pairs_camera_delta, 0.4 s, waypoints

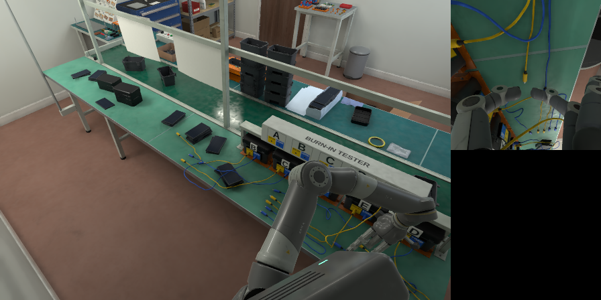R 585 360 1116, -15 61 78, -78 42 -47, 16, tips 0 -21 158, 30 122 160, 0 19 160, -30 121 160. Base. Camera 1868, -3 -74 -68

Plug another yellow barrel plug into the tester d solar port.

position x=-1 y=+46 z=+40 grip=-1 thumb thumb_x=+0 thumb_y=+0 thumb_z=+0 index index_x=+0 index_y=+2 index_z=-2 middle middle_x=+0 middle_y=+0 middle_z=-1 ring ring_x=+0 ring_y=+4 ring_z=-4 | base forward=+0 left=+0 turn_left=+0.0
